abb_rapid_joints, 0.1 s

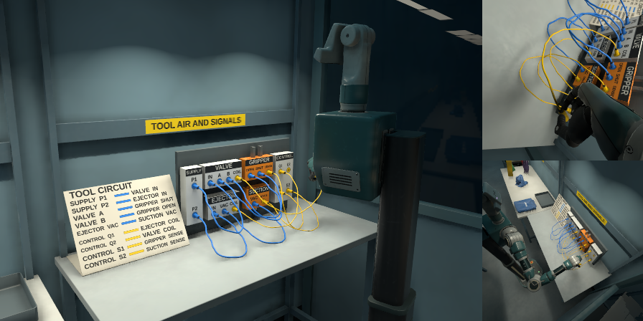R joints -24 59 38 99 69 -73 -82, 403 -567 210, 25 -55 -80, 53 76 -37, 3, tips 17 33 107, 18 58 109, 7 45 62, -11 43 55, -22 42 51. Torso joints 852. Base. Camera -340 1050 661, 58 -79 -21, -81 -59 1
MoveAbsJ [-23.7,58.7,38.3,99.1,69.5,-73.5,-81.9], vmax, fine, tool0;
g_MoveTo 2.9;
Set_thumb [17.5,33.5,106.7];
Set_index [18.3,57.6,108.6];
Set_middle [6.6,45.0,62.4];
Set_ring [-10.5,42.8,55.4];
Set_little [-22.2,42.3,50.5];
Set_torso [852.0];
Set_base [0.0,0.0,0.0];

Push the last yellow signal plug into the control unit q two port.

MoveAbsJ [-15.5,62.1,32.0,87.0,82.5,-72.6,-97.5], vmax, fine, tool0;
g_MoveTo 0.0;
Set_thumb [19.5,51.5,95.7];
Set_index [22.3,38.6,94.6];
Set_middle [6.6,45.1,62.3];
Set_ring [-10.7,43.0,55.2];
Set_little [-21.7,42.3,50.4];
Set_base [-0.1,0.0,0.0];
